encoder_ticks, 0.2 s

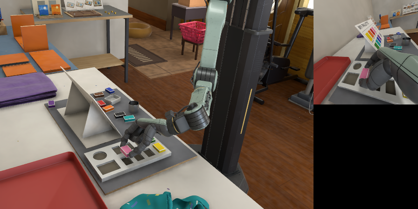R joints -47 28 69 -58 -92 144, 661 312 68, 75 6 -66, 9 -100 0, 25, tips 20 26 148, 20 86 150, 8 54 76, -14 52 67. Torso joints 584. Base. Camera 1016 1057 689, -46 -75 -47, -87 49 6
1510,2371,2835,1387,1003,3688,25,20,26,148,20,86,150,8,54,76,-14,52,67,584,0,0,2048

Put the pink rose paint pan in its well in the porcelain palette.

1508,2392,2777,1391,1012,3721,9,21,38,146,21,75,148,8,54,76,-14,52,67,584,0,0,2048
